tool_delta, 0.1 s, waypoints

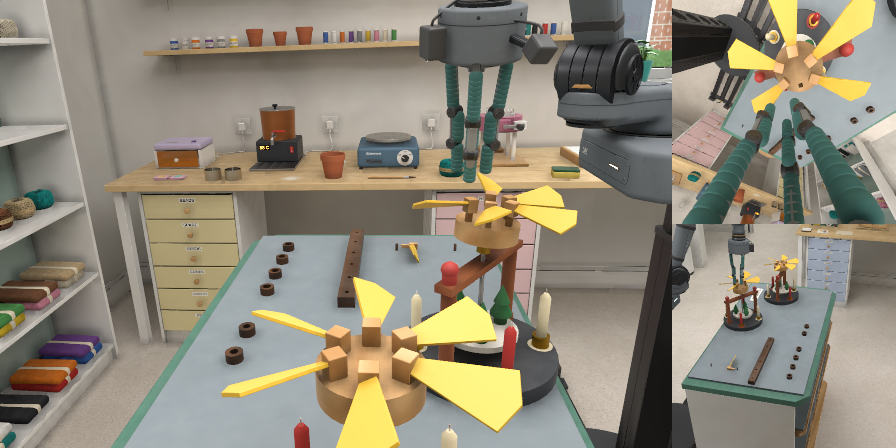R 175 156 661, 3 99 16, -29 16 -94, 28. Base. Camera 1256, -1 33 94, 100 4 0

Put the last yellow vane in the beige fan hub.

R441439543507505503500 B500500500
